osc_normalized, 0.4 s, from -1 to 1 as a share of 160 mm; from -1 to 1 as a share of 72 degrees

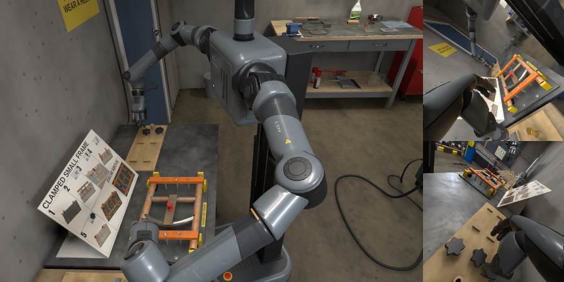R 404 -499 104, -3 1 -100, 32 95 0, 64, tips 17 6 123, 27 87 125, 6 87 124, -16 87 121. L 465 383 248, 23 -25 -94, 19 96 -21, 80, tips 17 1 124, 28 -95 125, 6 -95 125, -17 -95 121. Base. Camera 403 847 912, -21 -77 -60, -96 29 -3

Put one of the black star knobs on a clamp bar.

[0.007, -0.025, -0.259, 0.000, 0.000, 0.000, -0.33, 0.000, 0.000, 0.000, 0.000, 0.000, 0.000, 0.000, 0.000, 0.000, 0.000, 0.000, 0.000, 0.000, 0.000, 0.000, 0.000, 0.000, 0.000, -0.66, 0.000, 0.000, 0.000, 0.000, 0.000, 0.000, 0.000, 0.000, 0.000, 0.000, 0.000, 0.000, 0.000, 0.000, 0.000]
